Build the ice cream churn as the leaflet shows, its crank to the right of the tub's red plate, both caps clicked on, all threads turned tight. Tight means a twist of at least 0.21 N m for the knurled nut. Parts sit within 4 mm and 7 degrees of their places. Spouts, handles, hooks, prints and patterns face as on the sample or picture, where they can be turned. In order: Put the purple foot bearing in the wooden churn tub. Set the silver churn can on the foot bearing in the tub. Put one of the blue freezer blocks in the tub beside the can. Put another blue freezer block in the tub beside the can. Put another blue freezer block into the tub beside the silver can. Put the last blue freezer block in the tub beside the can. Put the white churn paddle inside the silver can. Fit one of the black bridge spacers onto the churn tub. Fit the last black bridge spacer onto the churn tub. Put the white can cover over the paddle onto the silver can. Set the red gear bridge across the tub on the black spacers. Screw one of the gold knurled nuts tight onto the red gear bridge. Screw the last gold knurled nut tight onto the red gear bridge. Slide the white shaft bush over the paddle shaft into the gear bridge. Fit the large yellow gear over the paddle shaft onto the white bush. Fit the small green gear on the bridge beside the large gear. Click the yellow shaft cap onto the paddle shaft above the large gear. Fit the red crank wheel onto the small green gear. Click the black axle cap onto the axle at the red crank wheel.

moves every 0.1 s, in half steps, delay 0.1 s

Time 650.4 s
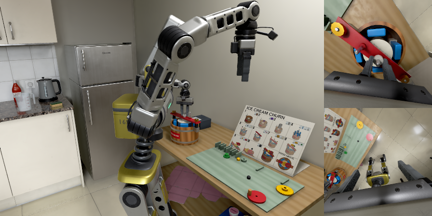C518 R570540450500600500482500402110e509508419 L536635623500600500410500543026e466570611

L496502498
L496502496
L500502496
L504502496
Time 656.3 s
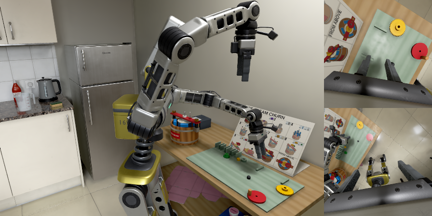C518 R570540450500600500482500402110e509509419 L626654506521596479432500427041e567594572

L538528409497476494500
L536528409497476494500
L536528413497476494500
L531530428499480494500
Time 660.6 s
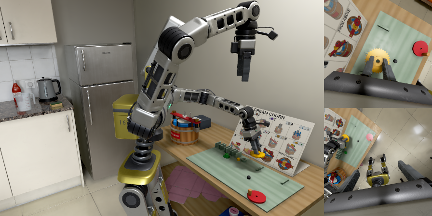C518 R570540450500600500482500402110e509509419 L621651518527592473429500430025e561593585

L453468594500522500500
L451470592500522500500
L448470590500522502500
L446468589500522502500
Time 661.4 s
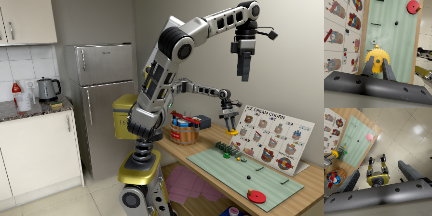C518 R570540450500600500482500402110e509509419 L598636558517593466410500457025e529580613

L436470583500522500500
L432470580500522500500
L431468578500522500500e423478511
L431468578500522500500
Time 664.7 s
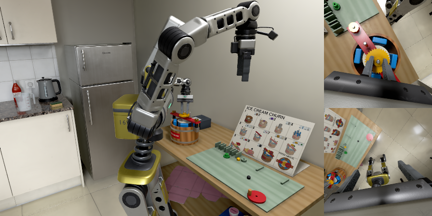C518 R570540450500600500482500402110e509509419 L536632622493593463402500518025e474568614

hold
hold
L500502500500500500514
hold
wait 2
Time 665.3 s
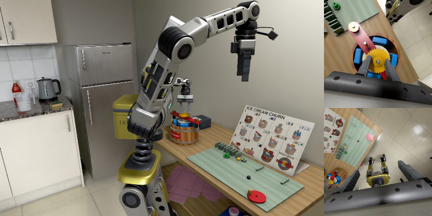C518 R570540450500600500482500402110e509509419 L536632622493593463402500518039e474568614

L500494500
L500482500
L503466494502500500500
L511454485502502500500
L525450468504504500500
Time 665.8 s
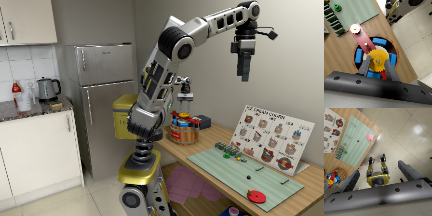C518 R570540450500600500482500402110e509509419 L536628622493593464402500518039e474567614

L541458449508506499500e514500505
L554476437510506497500e527508511
L563496427510508497500
L565514424510508497497
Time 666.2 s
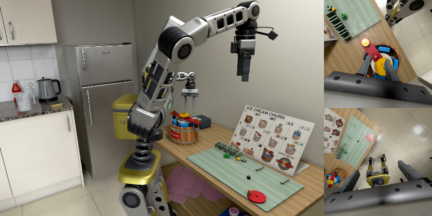C518 R570540450500600500482500402110e509509419 L544620612493595470402500522039e477567615

L563528423510508497500
L563540425510508497500
L561548427511508495500
L559554429511508495500
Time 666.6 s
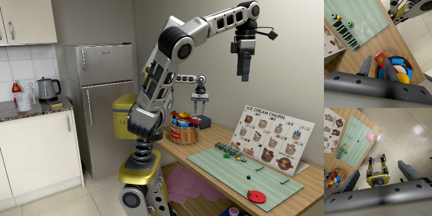C518 R570540450500600500482500402110e509509419 L558625595493597478404499529036e491568619

L556560433510508497500
L556564435510506497500
L556564435509506495500
L554564435509508495500
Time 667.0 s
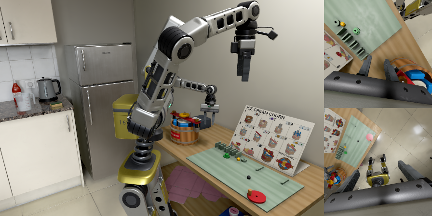C518 R570540450500600500482500402110e509509419 L571639579494599487406499534036e511573619

L554564437511508495500
L554564437511506495500
L554564437509506495500
L549562444509506495500
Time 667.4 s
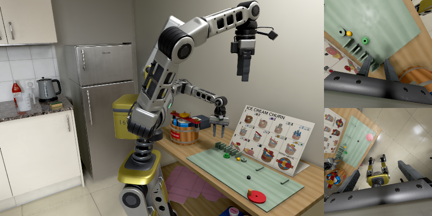C518 R570540450500600500482500402110e509509419 L585655563497600495408499540036e535585610

L538556455506506497500e558530459
L527544468504504496500
L516530483
L505518494
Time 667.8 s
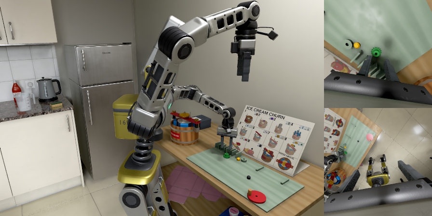C518 R570540450500600500482500402110e509509419 L592665554500600500410500543036e544590604

hold
L500500500
hold
hold
L500504500
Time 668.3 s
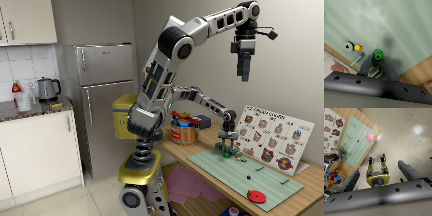C518 R570540450500600500482500402110e509509419 L593668553500600500410500543036e545591603

L500510500
L500518502
L500524502
L500528500
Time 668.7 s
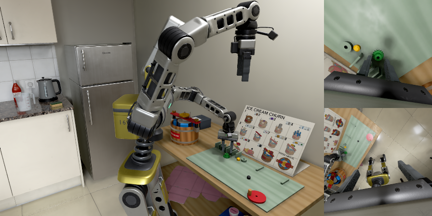C518 R570540450500600500482500402110e509509419 L593671554500600500410500543036e545592602

L500526500
L500520500
L500512500
L500506500
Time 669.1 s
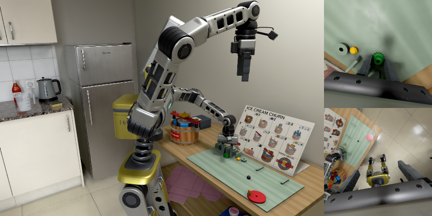C518 R570540450500600500482500402110e509509419 L593676554500600500410500543036e545594601

hold
hold
L500500500500500500464
hold
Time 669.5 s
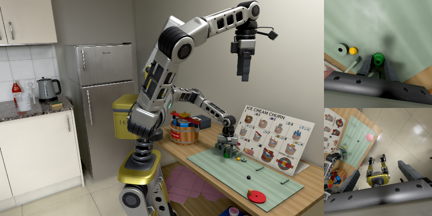C518 R570540450500600500482500402110e509509419 L593676554500600500410500543036e545595601

hold
hold
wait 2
L500488500
L500474500
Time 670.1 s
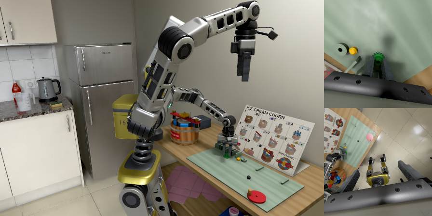C518 R570540450500600500482500402110e509509419 L593676554500600500410500543021e545595601

L497452506
L491434511
L478424526
L464424541
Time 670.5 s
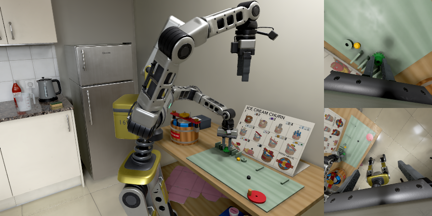C518 R570540450500600500482500402110e509509419 L591664555500600500410500543021e543591604

L455428554
L446436563
L444438567
L444438567
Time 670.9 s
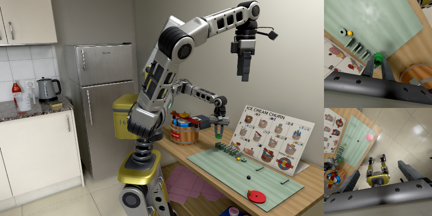C518 R570540450500600500482500402110e509509419 L581648568501600500410501543021e529581613

L444438567
L442438567
L444438567e409476508
L444440567
